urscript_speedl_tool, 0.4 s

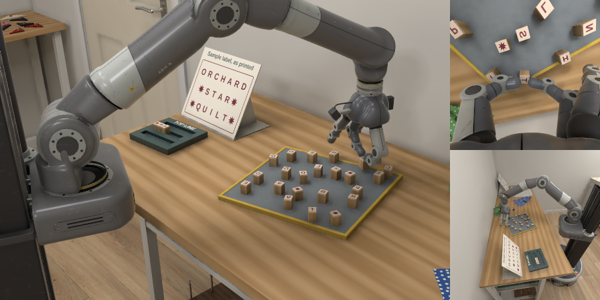R 302 701 1368, -1 100 4, -32 -4 95, 11, tips 0 -19 158, 30 114 165, 0 15 160, -30 114 166. Base. Camera 748, -2 44 90, 100 5 0

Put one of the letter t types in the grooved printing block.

speedl(in_tool([0.041, 0.024, -0.069, -0.02, 0.00, 0.09]), a=5)
rq_move(255)
set_thumb([0.000, 0.000, 0.000])
set_index([0.000, -0.017, 0.011])
set_middle([0.000, 0.000, 0.000])
set_ring([0.000, -0.015, 0.008])
set_base([0.000, 0.000, 0.000])
